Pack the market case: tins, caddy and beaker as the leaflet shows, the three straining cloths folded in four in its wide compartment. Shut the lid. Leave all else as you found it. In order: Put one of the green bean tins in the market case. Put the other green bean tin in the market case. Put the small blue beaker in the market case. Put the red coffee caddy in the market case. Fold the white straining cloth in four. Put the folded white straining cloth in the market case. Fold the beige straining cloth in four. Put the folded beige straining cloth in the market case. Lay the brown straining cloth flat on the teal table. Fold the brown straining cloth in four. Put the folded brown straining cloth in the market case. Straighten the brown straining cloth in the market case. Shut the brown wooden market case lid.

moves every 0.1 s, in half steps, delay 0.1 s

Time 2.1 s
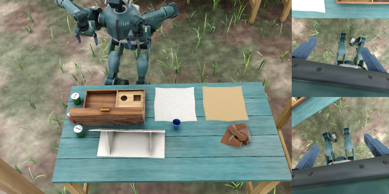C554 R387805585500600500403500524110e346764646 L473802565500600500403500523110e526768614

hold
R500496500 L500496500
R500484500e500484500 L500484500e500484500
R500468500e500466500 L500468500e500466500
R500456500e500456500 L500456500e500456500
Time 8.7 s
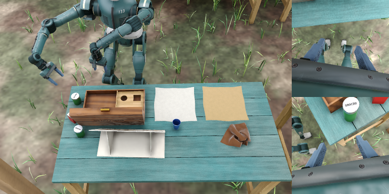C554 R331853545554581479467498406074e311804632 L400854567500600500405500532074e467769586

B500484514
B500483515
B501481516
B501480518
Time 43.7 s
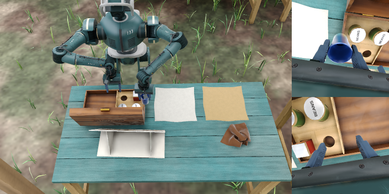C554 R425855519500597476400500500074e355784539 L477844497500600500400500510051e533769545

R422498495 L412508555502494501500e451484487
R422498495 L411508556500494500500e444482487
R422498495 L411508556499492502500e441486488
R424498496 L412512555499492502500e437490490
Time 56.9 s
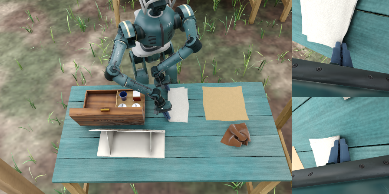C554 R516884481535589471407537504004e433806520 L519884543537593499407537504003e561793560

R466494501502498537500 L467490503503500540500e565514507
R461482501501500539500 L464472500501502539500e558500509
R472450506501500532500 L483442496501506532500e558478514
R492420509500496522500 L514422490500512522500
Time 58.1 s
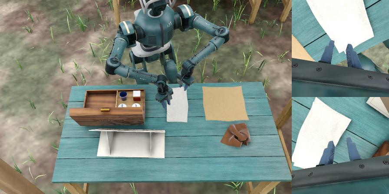C554 R515863494517597482428500431031e435791520 L546863528491599496431496573030e605790578

R512502551502432504500e500500500 L532502447493572510500
R512506555503430502500 L509508446493572507500
R511510557502430501500 L491512444491572506500
R510512554502436501500 L488512445491568506500
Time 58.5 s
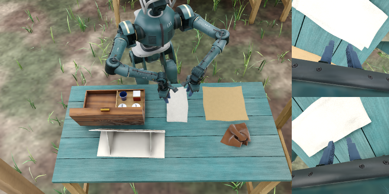C554 R518864507521598495478500402031e434792520 L551864515481598499485498599030e604798576

R506508535502460501500 L493510467495544504500
L498504489
R499500502500498500500
hold
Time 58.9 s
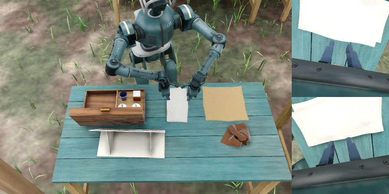C554 R519865512521598499496500400031e435794520 L550865511480598501504500600030e601801573

R501508498500500500510 L497508501500500500521
R501544498e509516497 L489544502e495514497
R498580499e514532497 L482580502e484532492
R498584499 L483584501
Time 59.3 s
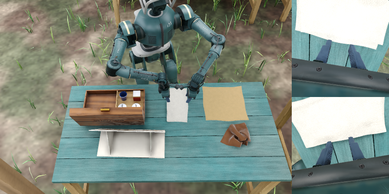C554 R519871512521598499496500400041e436795520 L549871511480598501504500600047e600802573

R500568500 L490568501497498501500
R499548502 L494550501
R500532500 L499534502
R500518500 L500516500
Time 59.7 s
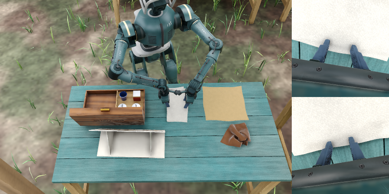C554 R518885512521598499496500400041e438803519 L547885511479598500504501600051e597810572

hold
L500508500
hold
R500504500502500501490 L500508500500500500490
R500504500502500501490 L500508500500500500490
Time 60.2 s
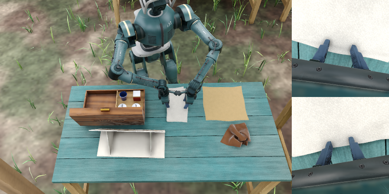C554 R518886512521598499496500400039e438804519 L547885511479598500503501600049e597811572

R500502500500500500490 L500508500500500500490
R500502500500500500490 L502508501500500500490
R500504500502500501490 L501508503500500500490
R499504502503500499490 L502508501500500500490
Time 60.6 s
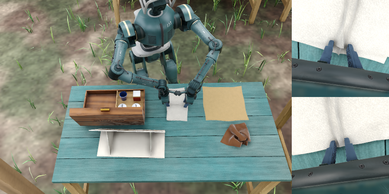C554 R518886511520598499496499400020e439804519 L547885511479598500503501600030e597811572

R499504502503500499490 L500508500500500500490
R500504500502500501497 L500508500500500500490
L500508500500502500490
L502508501500500500495
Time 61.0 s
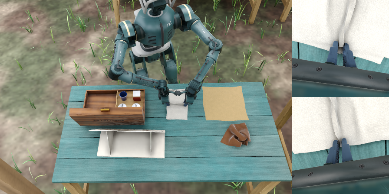C554 R518886512520598499497500400008e438804519 L547885511479598500503501600011e597811572

hold
hold
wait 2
L502508501503500499496
R500502500500500500495 L502506501
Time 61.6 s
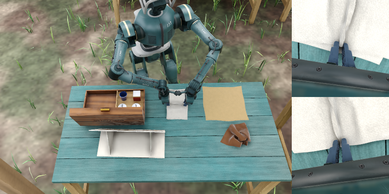C554 R518886512520598499497500400008e439804519 L547885511479598499503501600010e597811572

R500498500 L502504501
R498498499 L502502501
R498498499
hold
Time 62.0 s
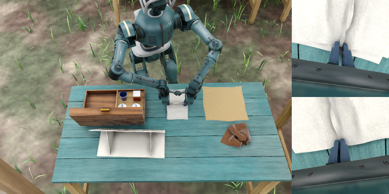C554 R518886512520598499497500400003e438804519 L547885511479598500503500600008e597811572

hold
R500500500500500500490
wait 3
R500460500 L502460501
R498418499500502500500e490454501 L502418501e513450502
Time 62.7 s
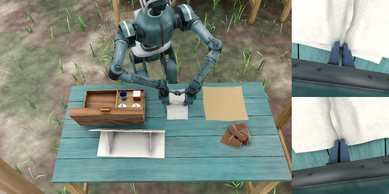C554 R518885512520598500497500400002e438804519 L547885511479598501503500600005e597811572

R498400499e486444503 L501398498e513440502
R498402499e487450506 L498400499e508448503
R497404491500498500500 L493402496500498500500e500450500
R495408482500494500500 L490406493500494500500e496454499
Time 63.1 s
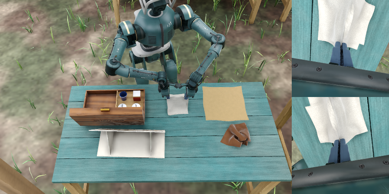C554 R518863511521598499496500400002e435793520 L546863511479598500503500600004e599800573

R493424474500482500500 L486422493500484500500e492462497
R492440471500472500500 L486440493500474500500e494464501
R493450467500468500500 L482450491500468500500
R491454463500468500500 L482454488500466500500
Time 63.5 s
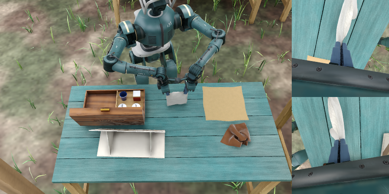C554 R516846505521598503514500401002e433786521 L543846509480598496485501599004e598789572

R490456460500466500500 L482454488500466500500
R490456457499466502500 L482456488500468500500
R490456457499466502500 L479454489500468500500
R488456459500468500500 L479454489500466500500
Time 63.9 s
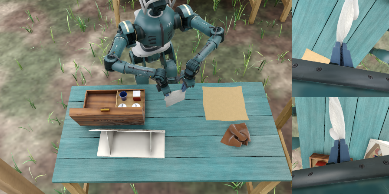C554 R514838497519598507535500406002e434786521 L539837507481598492464501593004e595785572

R488456459500468500500 L479454489500466500500
R490458460498468499500 L480458490500470500500e478470497
R495474475498480499500 L490474493500482500500e486478500
R497492493
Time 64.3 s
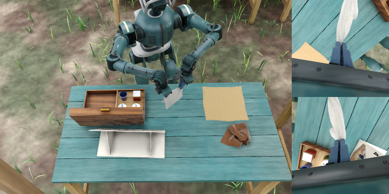C554 R512828489518598512556500417002e438784521 L535828505483598488444501583004e591779571

R498500499
hold
hold
hold
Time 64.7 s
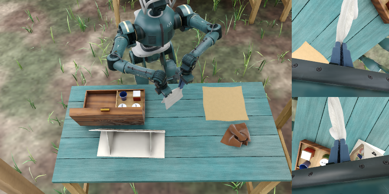C554 R512828488517598511556500417002e439784521 L535827505484598488443500582004e590778571

hold
R500502500
hold
hold
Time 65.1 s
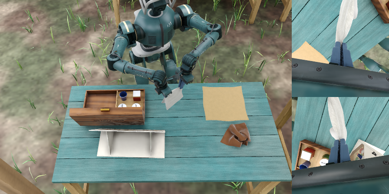C554 R512828488517598511556500417002e439784521 L535827505484598488443500582004e590778571

hold
hold
hold
hold
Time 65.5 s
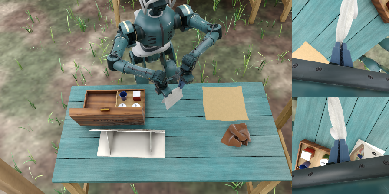C554 R512828488517598511556500417002e439784521 L535828505484598488443500582004e590778571

hold
hold
hold
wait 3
B500497495
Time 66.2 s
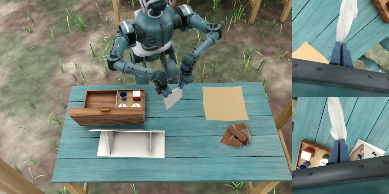C554 R512828488517598511556500417002e439784521 L535827505484598488443500582004e590778571

B499493484
R497500498 L497500498 B499487471
B498482458
B497477447
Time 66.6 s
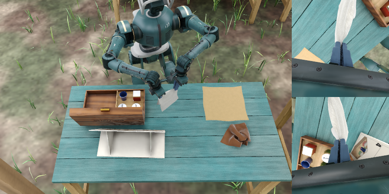C554 R500828487518598510551500414002e431784523 L524827501483598489448500586004e584778566

B497474438
B496471432
B496469427
B496468425
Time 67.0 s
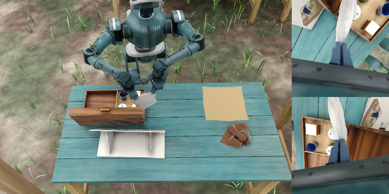C554 R461828486520598507534500406002e402784534 L487828496481598493466500594004e561778549

B496468426
B496469429
B496472434
B496476442
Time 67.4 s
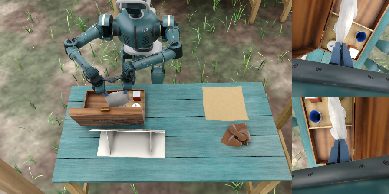C554 R412828497521598502510499400002e364784561 L440828500480598498490500599004e520778532

B497480452
R503500499502500501500 B499484463
B500489476
B500495489
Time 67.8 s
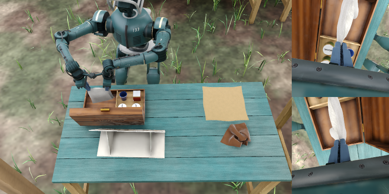C554 R391828506521598500499500400002e352784573 L419827506480598500501501600004e504778529

hold
hold
hold
hold
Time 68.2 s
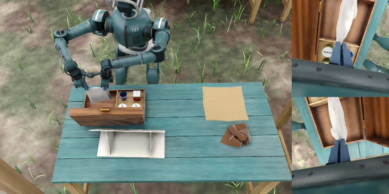C554 R389828507521598500498500400002e350784575 L418827506480598500502500600004e501778528

hold
hold
hold
hold
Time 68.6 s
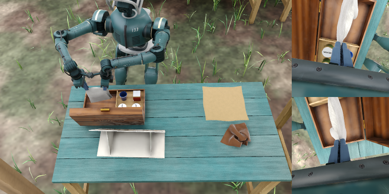C554 R389828507521598500498500400002e350784576 L418827506480598500502500600004e501778528

hold
hold
hold
hold
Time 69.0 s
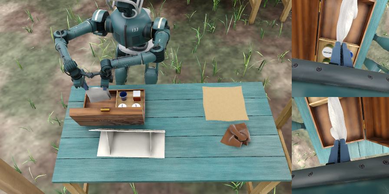C554 R389828507521598500498500400002e350784576 L418828506480598500502500600004e501778528

hold
hold
hold
hold
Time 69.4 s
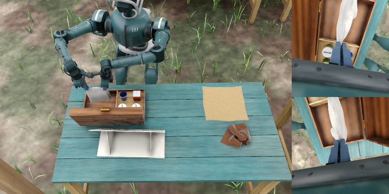C554 R389828507521598500498500400002e350784576 L418828506480598500502500600004e501778528

hold
hold
hold
hold
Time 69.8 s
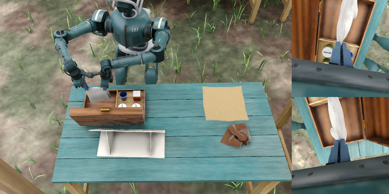C554 R389828507521598500498500400002e350784576 L418828506480598500502500600004e501778528

hold
R497530472 L495530471
R493560441500498500500 L493560441
R493578426 L492578428
R492576432 L492576435500498500500
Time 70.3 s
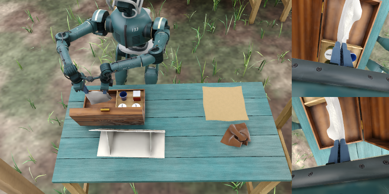C554 R388837499521598501499501400002e357790568 L417836498480598500502500600004e496786527

R495580461 L492580464e477546499
R496586488497500501500 L497586491499500502500e493540496
R497578519493500500500 L498578518494500501500e512528493
R497564541490500501500e439516542 L500564540490500501500e526514493
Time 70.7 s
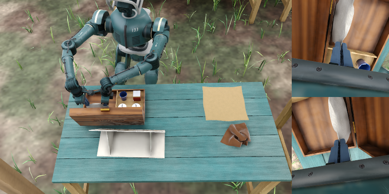C554 R387852492521598500499500400002e361797565 L415852491479598500501500600004e493793527

R498550554488500500500 L500552555487500501500e528500494
R502546556488500500500 L501546558487500501500e524498496
R502546556488500500500 L502544556488500500500e511500498
R499544557488500500500 L502546556488500500500e503498499
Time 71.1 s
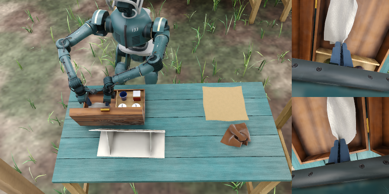C554 R387865502520598492499492400002e348800575 L415864502479597492501508600004e498794526

R499544557488500500500 L502544556488500500500e497498501
R502546556488500500500 L500544555488500500500
R502542552488500500500 L501542550488500500500
R502536544488500500500 L499538545488500500500
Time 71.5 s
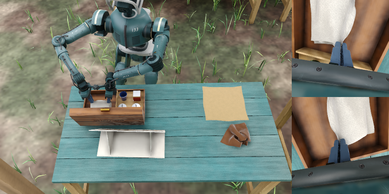C554 R387875514520596483499483402002e338803585 L416874514479596483501518598004e498795526

R500532536488500500500 L499532538488500500500
R499528528488500500500 L499528531490500501500
R499516516493500500500 L501516517493502500500
hold
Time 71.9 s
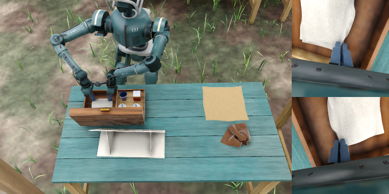C554 R387883523521594473499473404002e333806594 L416882523479594474501527596004e494796526

L501500498500500500500
R500502500
hold
hold
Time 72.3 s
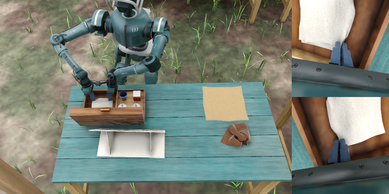C554 R387883523520594473499473404002e333806594 L416882523479594474501527596004e494796526

hold
L501502498
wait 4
R499476476 L499476476
R498452451503500499500 L499452450503500499500
R501440441 L499440440
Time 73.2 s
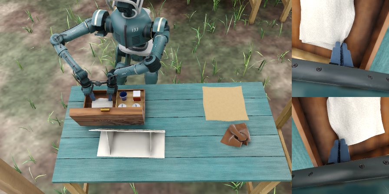C554 R387881521520594473499473404002e334806593 L416880521479594474501527596004e495796526

R501442441502500501500e524474463 L499442442503500499500e512472500
R501440441502500501500e525474461 L499442442503498499500
R501442441503500499500e528478461 L499442442e503488499
R499444442e530480462 L499442442502500501500e509486501
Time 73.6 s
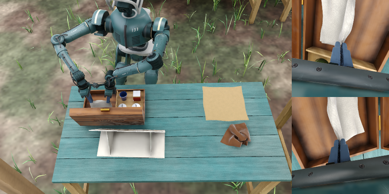C554 R387868508520595475500475403002e339801585 L416867508479595476501525597004e498790526

R499442442502500501500 L499442442502500501500
R499442442502500501500 L499442442503500499500
R501442441503500499500 L499442442503500499500
R501444441503502499500 L499442442503500499500
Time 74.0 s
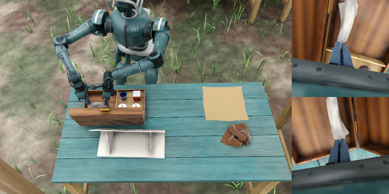C554 R387854494521595478500477403002e349796574 L416853494479595478501523597004e498787527

R500448445502502501500 L499446447
R499466466 L500468467
R499490490500500500500 L500490488
L498500499500500500500
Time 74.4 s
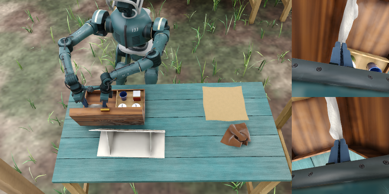C554 R387845485520596479499479402002e356794569 L416844485479596479501521598004e495786527

hold
R498500499
hold
R500500500
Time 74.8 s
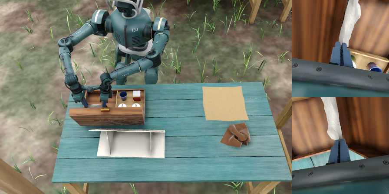C554 R387845485521596479499479402002e356794569 L415844485479596479501521598004e495786527

hold
hold
R500500500
R502500501
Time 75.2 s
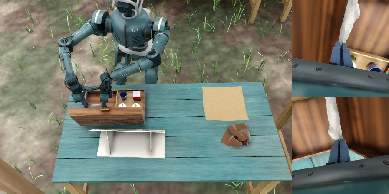C554 R387845485521596479499479402002e356794569 L415844485479596479501521598004e495786527

hold
hold
hold
hold
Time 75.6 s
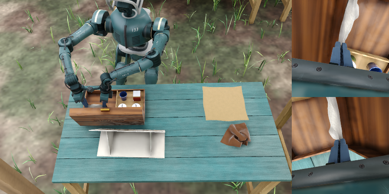C554 R387845485521596479499479402002e355794569 L415844485479596479501521598004e495786527

hold
hold
hold
hold
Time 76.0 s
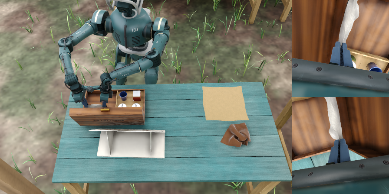C554 R387845485521596479499479402002e355794569 L415844485479596479501521598004e495786527

hold
hold
hold
hold
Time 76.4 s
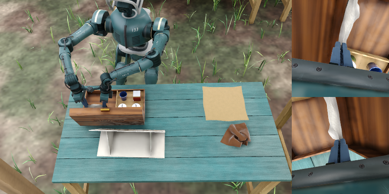C554 R387845485521596479499479402002e355794569 L415844485479596479501521598004e495786527

hold
hold
hold
hold
hold
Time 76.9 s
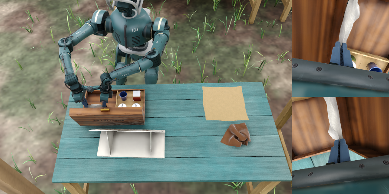C554 R387845485521596479499479402002e355794569 L415844485479596479501521598004e495786527

hold
R501506503 L501506503
R500538514 L500538514e508508498
R499570528 L500570529e510522495
R499572545e461522530 L501574546e515518495
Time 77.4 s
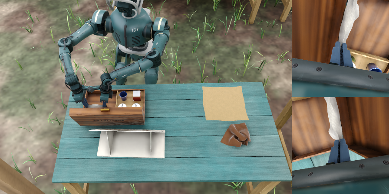C554 R387848486520596479499479402002e354795570 L415847486479596479501521598004e496787527

R499558557498498499500e456514538 L501558558e514508497
R500546562 L502546563499500502500e509504497
R501546565498500499500 L499546564e506502499
R501546565 L500546562498500499500e500504500
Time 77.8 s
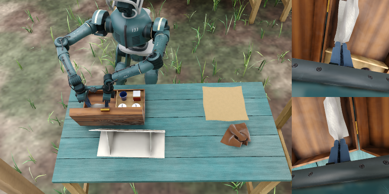C554 R387861498521595478500478402002e345799577 L416861498479595479501522598004e498790526

R500546562499500502500 L499544564498500499500e497506501
R500544562497500501500 L501544565
R500544562 L500544562497500501500
R499542557498500499500 L502542556
